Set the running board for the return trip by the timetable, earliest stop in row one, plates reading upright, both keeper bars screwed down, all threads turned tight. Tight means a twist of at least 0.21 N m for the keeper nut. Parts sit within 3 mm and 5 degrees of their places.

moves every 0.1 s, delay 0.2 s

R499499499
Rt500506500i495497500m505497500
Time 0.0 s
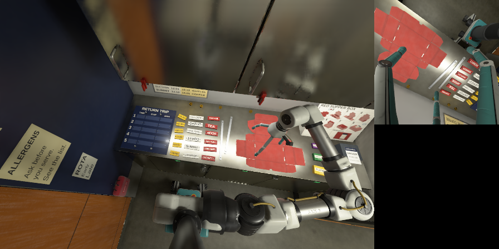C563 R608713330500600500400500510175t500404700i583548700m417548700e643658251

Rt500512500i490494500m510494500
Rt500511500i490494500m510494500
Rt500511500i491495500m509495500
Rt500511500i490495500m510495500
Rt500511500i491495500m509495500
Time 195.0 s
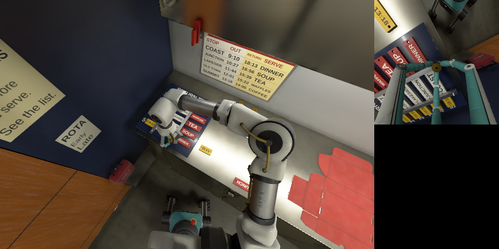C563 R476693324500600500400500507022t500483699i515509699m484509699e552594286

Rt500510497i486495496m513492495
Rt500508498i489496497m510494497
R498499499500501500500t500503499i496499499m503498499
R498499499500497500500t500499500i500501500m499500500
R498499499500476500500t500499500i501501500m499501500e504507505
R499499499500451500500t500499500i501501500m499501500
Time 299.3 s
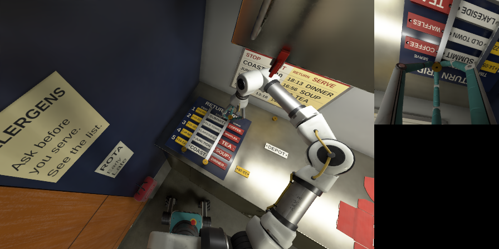C563 R559693359499600500434499575022t500483699i516509699m484509699e600613279

hold
Rt500505499i493497498m506495498
Rt500502499i498499499m502498499
R498499499500496500500t500499500i501500500m499500500
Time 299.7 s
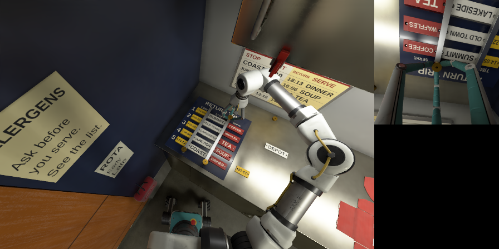C563 R559693359499600500436499577023t500483699i516509699m484509699e600613279

R498499499500476500500t500499500m499501500
R499499499500452500500t500498500i502501500m499501500
R499498499500435500500t500498500i502501500m498501500
R499499499500428500500t500498500i502501500m498501500
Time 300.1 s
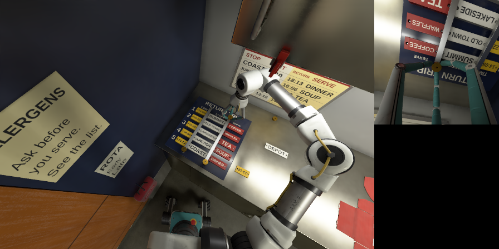C563 R559693359499600500420499560026t500481699i517510699m483510700e600614279

R499499499500425500500t500499500
R499499499501424500500t500499500m499501500
R499498499501424500500t500499500e503511503
R499498499501425500500
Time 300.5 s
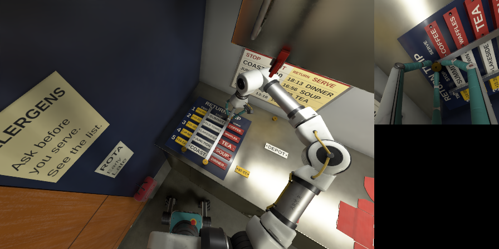C563 R559693359499600500405499469031t500479699i519511699m481511700e602618280

R499498499501425499500
R499499499501425499500i501501501e502509502
R499499499500424500500t500499501
R498499498500424500500
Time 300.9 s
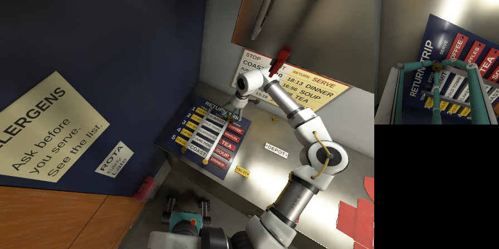C563 R559693360499600500453500412032t500478699i519511699m480511700e603621281

R499499498500424500500
R499499499501424500500e502508502
R499498499501425500500
R499498499501425500500
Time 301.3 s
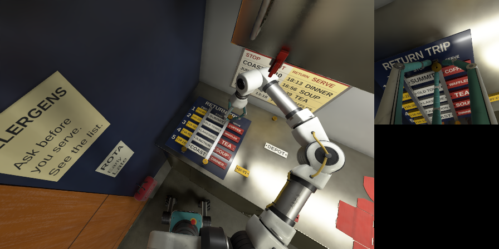C563 R559693360499600500539500408033t500477700i520512700m480511700e603624282

R499499499500425500500
R499499499500424500500
R499498499500424500500e501507501
R499498499501424500500
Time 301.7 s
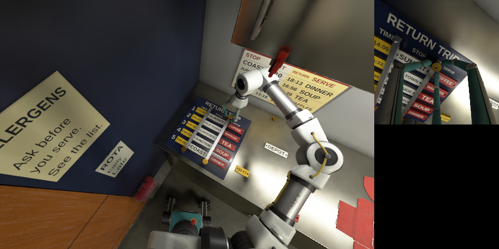C563 R559693360499600500596501471033t500477700i520512700m480511700e604627282

R499498499501425500500
R499499499500425500500
R499499499500424500500e500506502
R499499499500424500500
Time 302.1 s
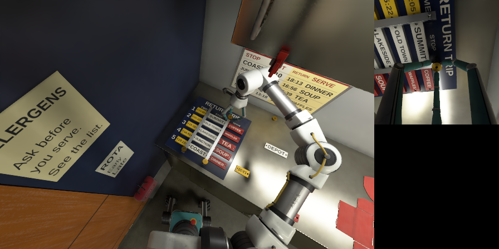C563 R559693360499600500583500555033t500477700i520512700m480511700e605629283

R498498499500424500500
R498498499500429500500
R499499499500449500500
R499499499501472500500
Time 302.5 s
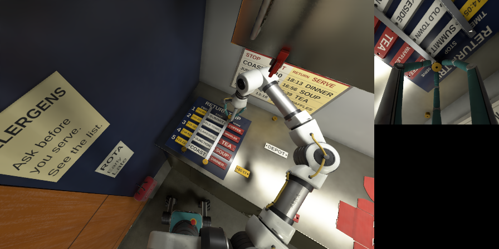C563 R559693360499600500511500599033t500477700i520512700m480511700e605630283

hold
hold
hold
hold
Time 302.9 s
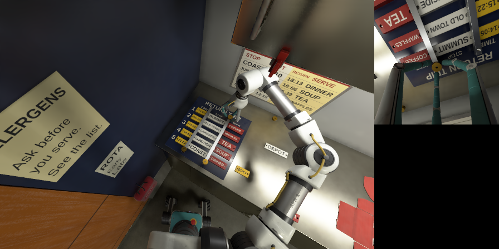C563 R559693360499600500487500599033t500477700i520512700m480511700e605631283

Rt500506500i495497500m505497500
hold
Rt500506500i495497500m505497500
Rt500502499i498498499m501499499
Rt500506497i492496497m507496497
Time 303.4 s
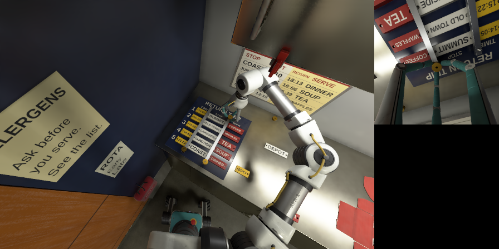C563 R559693360499600500487500599023t500483699i516509700m485509699e605631283

Rt500510496i487493495m512493495
Rt500512496i485491494m514492495
hold
R499498499500513500500m514492495
R499498499500537500500e499497500
R499499499499559500500m513491495
R499499499499571500500
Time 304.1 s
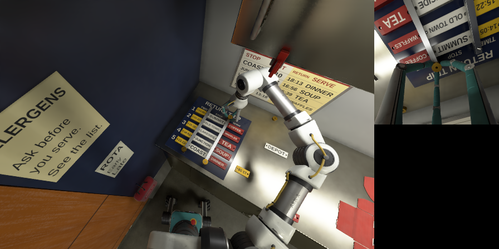C563 R559693359499600500510500599022t500483699i516509699m486510699e605630283

R499499499500574500500
R499499499500576500500e499494499
R499499499500576500500
R499499499499576500500t500510498i487494496m509491497
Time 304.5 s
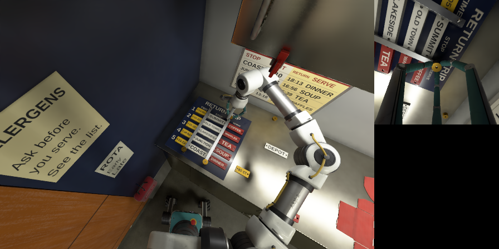C563 R559693359499600500575500566022t500483699i516509699m486509699e605629282

R499499499500576500500
R499499499500577500500t500508498i489495497m508493497
R499499499500577499500i490495497e498496500
R499499499499577500500
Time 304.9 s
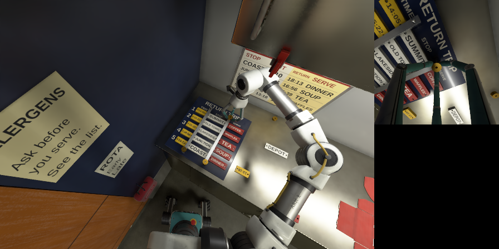C563 R559693359499600500596501472022t500483700i516509699m485509699e604626282

R499499499499576500500e497492499
R499499499500576500500
R499499499500576499500
R499499499500576499500
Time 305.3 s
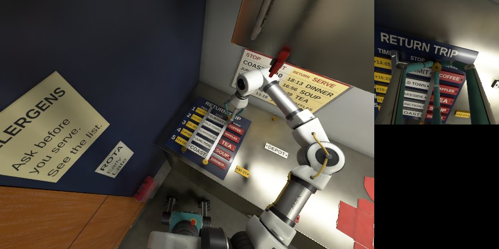C563 R559693359499600500549500413022t500483699i516509699m485509699e604624281

R499499499500577500500
R499499499500577500500e498495499
R499499499500577500500
R499499499499576500500
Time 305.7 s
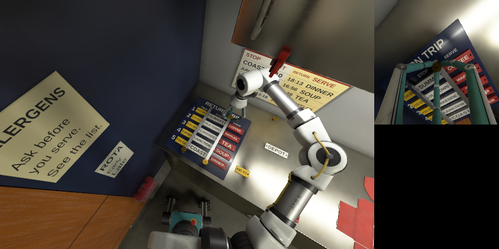C563 R559693359500600500463500407022t500483699i516509699m485509699e603621281

R499499499499576500500e496492499
R499499499500576500500
R499499499500576500500
R499499499500577500500m508492497
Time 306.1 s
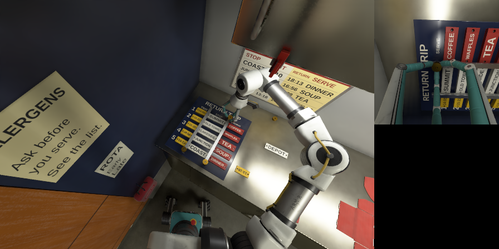C563 R559693359500600500405500470022t500483699i516509699m485509699e602618280

R499499499500577500500
R499499499500577500500e495491499
R499499499500563500500
R499499499500539500500i489494496m509492496
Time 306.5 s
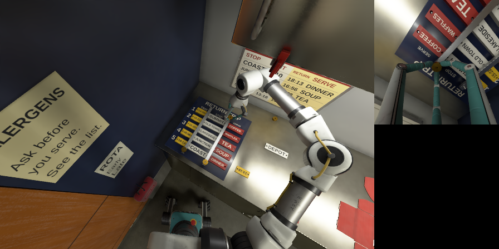C563 R559693359500600500423500564022t500483699i516509699m485509699e601615279

R499499499
hold
hold
hold
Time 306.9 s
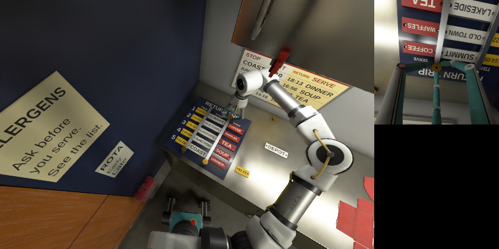C563 R559693360500600500440500580022t500483699i515509699m485509699e600614279

R499499499500501500500t500506499i492496498m506494498
R499499499500497500500t500502499i497499499m502498499
R499499499500476500500t500499500i501500500m499500500
R499499499500451500500t500499500i501501500m499501500
R499499499500434500500t500498500i502501500m499501500
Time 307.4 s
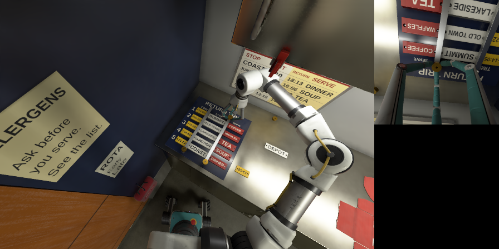C563 R559693360500600500429500571025t500481700i517510700m483509699e600614280

R499498499500427500500t500498500i502501500m498502500
R498498499501425500500t500497500i502501500m498502500e504510502
R499498499501424500500
R499498499501423500500t500498500i501500500m499500500
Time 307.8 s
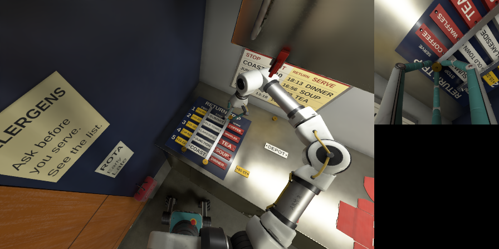C563 R559693359499600500400499495031t500478700i519511700m481511699e602618280

R499499499500423500500
R499499499500424500500
R499499499500424500500e501509503
R498499499501424500500
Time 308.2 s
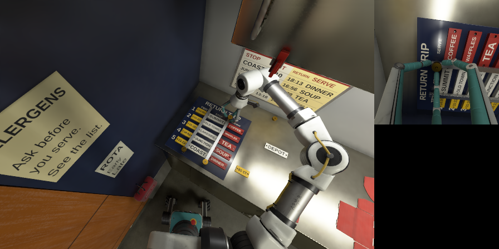C563 R559693359499600500441499419032t500477700i519511700m481511699e603621281

R498498499501424500500
R499498499501424500500
R499499499501424500500
R499499499501424500500e502509502
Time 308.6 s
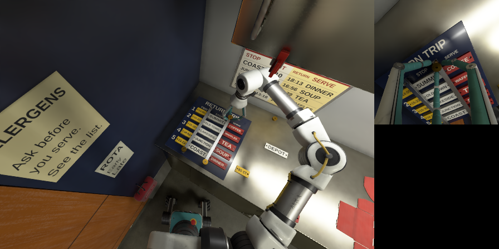C563 R559693360499600500526500403032t500477700i519511700m481511699e603623281

R499499498501423500500
R499498498500423500500
R499499499500424500500e500508503
R499498500501424500500
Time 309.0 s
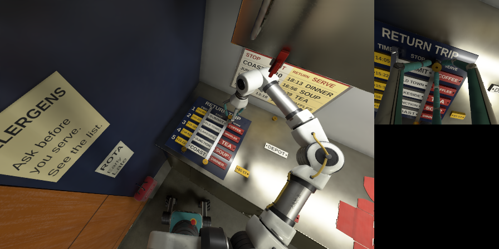C563 R559693360499600500591501459032t500477700i519511700m481511699e604626282

R499499499501424500500
R499498498501424500500
R499499499500424500500e500507502
R499498499500423500500
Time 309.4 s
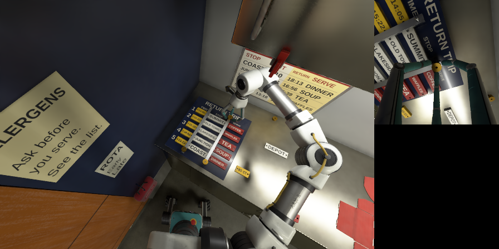C563 R559693359499600500589501545032t500477700i519511700m481511699e605628282

R499499499500423500500
R499499499501424500500
R499499499501428500500e500504502
R499498499501448500500
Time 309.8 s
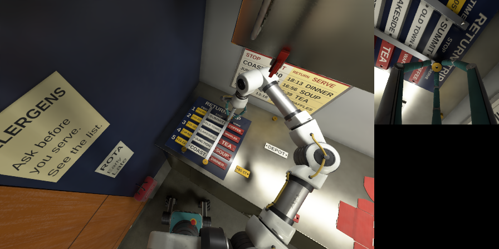C563 R559693359499600500522500598032t500477700i519511700m481511699e605630283

R498498499
hold
hold
hold
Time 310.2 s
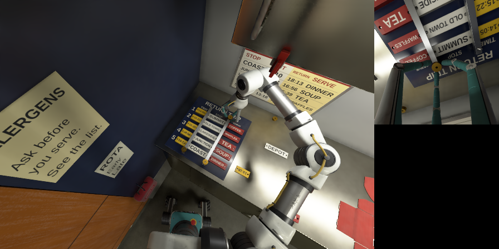C563 R559693359499600500487500599032t500477700i519511700m481511699e605630282

hold
Rt500506500i495497500m504498500
hold
Rt500506500i495497500m504498500
Rt500500499i499499500m504497500
Rt500505498i495497498m504497498
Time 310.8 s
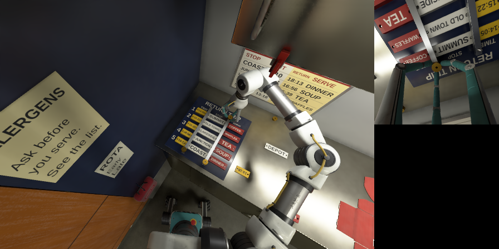C563 R559693359499600500487500599024t500482700i516509700m484510700e605630282

Rt500509497i489494496m509495496
Ri489494496
R499498499m509495497
R499498499500513499500
R499498499500536499500
R499499499500558500500
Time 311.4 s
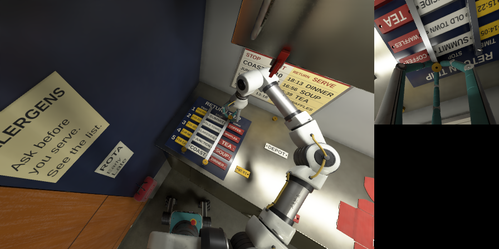C563 R559693359499600500490500600022t500482699i515508700m485509699e605630282

R499499499500570500500
R499499499500575500500t500508498i488496496m509493497e499496499
R499499499499576500500
R499499499500576500500t500509498i487496496m509492497
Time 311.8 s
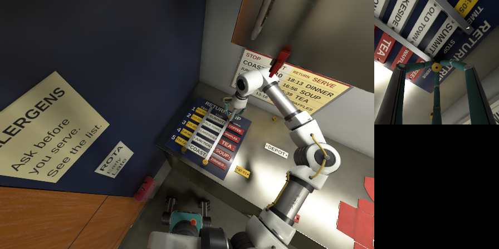C563 R559693359500600500559500581022t500483699i516508699m485510699e605629282

R500499499500576500500m510492496
R500499499500577500500i487495496m510491496e499495499
R499499499500577500500t500509497
R499499498500577500500t500510497i486495495m512491496
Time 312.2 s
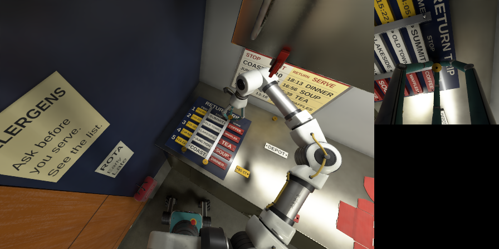C563 R559693360499600500600501494022t500483699i515508699m485509699e604628282

R499499498499576500500t500511497i485495495m513491495
R499499498499576500500i484494495m513490495e498496500
R499499498499576500500
R499499498500576499500
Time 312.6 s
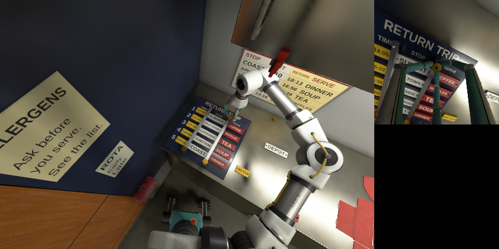C563 R559693360499600500558500419021t500483699i515508699m485509699e604626282

R498499498500576499500e497492499
R498499499500577500500
R498499499500577500500
R498499499500576500500
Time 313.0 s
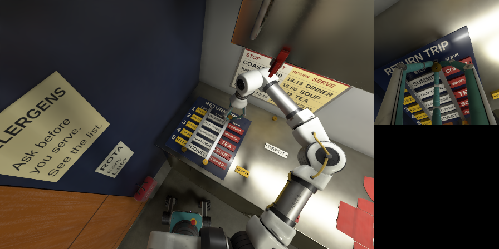C563 R559693359500600500485500401021t500483699i515508699m485509699e603622281

R498499499499576500500
R498499499500576500500i484495495e495493500
R498499499500577500500
R498499499500577500500
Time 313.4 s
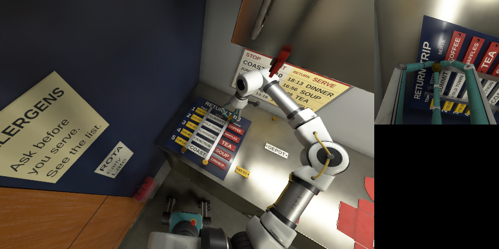C563 R559693359500600500409500459021t500483699i515508699m485509699e602620280

R499499500500577500500
R499499500500576500500e494492501
R499499500500576500500
R499499500500563500500
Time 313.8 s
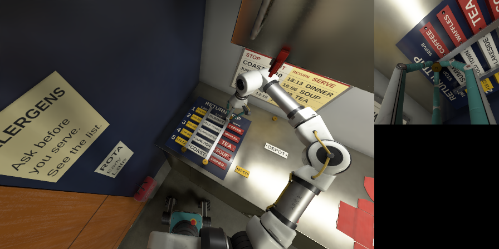C563 R559693359500600500407500535021t500483699i514508700m485509699e601616280

R499499500500540500500
hold
hold
hold
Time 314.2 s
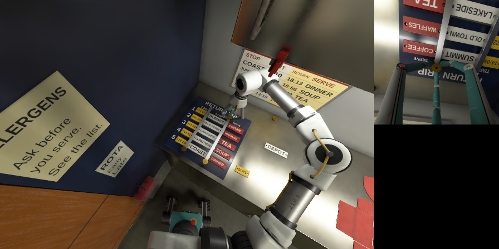C563 R559694360500600500440500580021t500483699i514508699m485509699e600615280

hold
Rt500508497i488497496m510493496
R500499499500496500500t500503499i496499499m503498499
R500499499500475500500t500499500i501500500m499500500
R500499499501451500500t500499500i501501500m499501500
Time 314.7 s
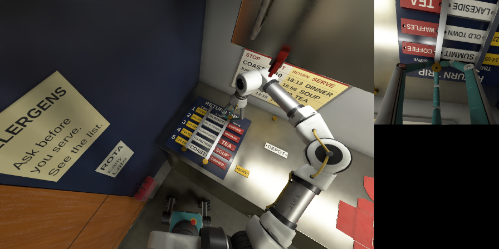C563 R559694360500600500440500580022t500482699i515508700m484509699e600615280

R499499499501434500500t500498500i501501500m499501500e504511503
R499499499500427500500t500498500i502501500m498502500
R499498499500425500500t500497500i503501500m497502500
R499498499500424500500m498501500e502511504
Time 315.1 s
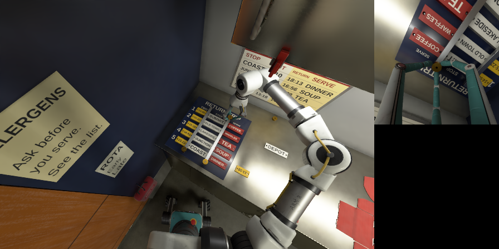C563 R559693359500600500404500528028t500480700i517510700m482510699e601617280

R499498499500423500500i502501500
R498499498501423500500t500499500
R498499499501423500500
R499499499500424500500e502510502
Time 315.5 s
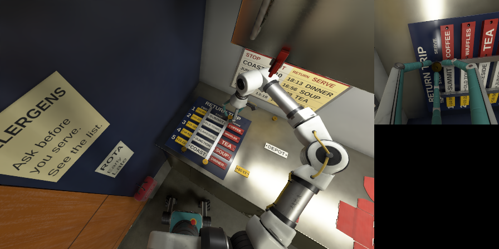C563 R559693360499600500418500443032t500478699i520511700m480511699e602620281

R499499499500424500500
R499498499500424500500
R499499499501424500500
R499499499501424500500e502507501
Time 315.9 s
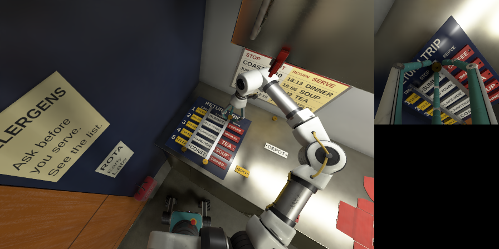C563 R559693360499600500493499400033t500477700i520512700m480511699e603623282

R499498499501424500500
R499498499500424500500
R499498499500424500500
R499499499500423500500
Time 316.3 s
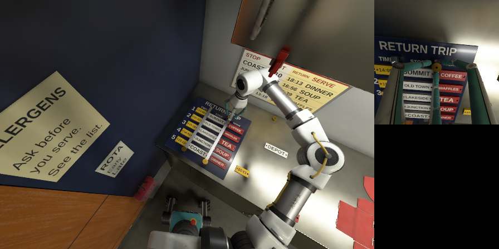C563 R559693360500600500580500440033t500477700i520512700m480511699e604625282

R499498499501423500500e501506502
R499499498501424500500
R499499499500424500500
R499499499500424500500
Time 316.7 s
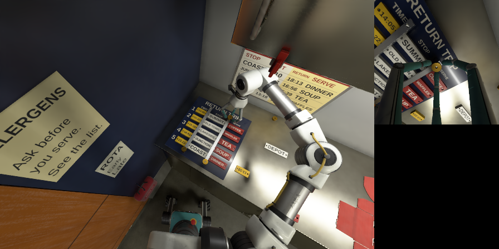C563 R559693360500600500597500524033t500477700i520512700m480511699e604627282

R499499499500424500500
R498498499501424500500e501505501
R499498499500423500500
R499498499500427500500
